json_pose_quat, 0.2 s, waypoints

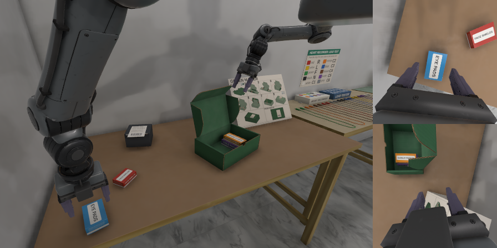R 373 -202 244, 18 37 -91, 98 0 19, 56. L 380 596 70, 22 -6 -97, -24 -97 0, 77. Base. Camera -57 675 461, 62 -67 -41, -73 -68 -1
{"right": {"position": [0.373, -0.202, 0.244], "rotation": [0.068, -0.679, -0.703, -0.201], "gripper": 0.056}, "left": {"position": [0.380, 0.596, 0.070], "rotation": [0.014, 0.986, -0.118, 0.113], "gripper": 0.077}, "base": [0.000, 0.000, 0.000]}

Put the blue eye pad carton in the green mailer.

{"right": {"position": [0.373, -0.202, 0.245], "rotation": [0.068, -0.680, -0.703, -0.197]}, "left": {"position": [0.382, 0.592, 0.048]}}
